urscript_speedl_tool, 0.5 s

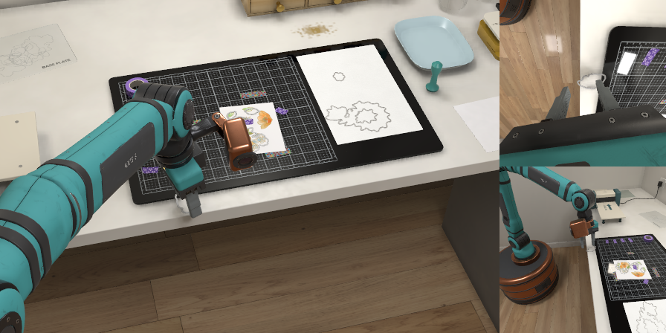R -97 1093 975, 13 99 7, -47 1 88, 49. Camera 1131, 1 72 69, 100 -1 0

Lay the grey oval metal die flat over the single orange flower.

speedl(in_tool([-0.006, 0.010, -0.009, -0.15, -0.23, -0.66]), a=5)
rq_move(142)
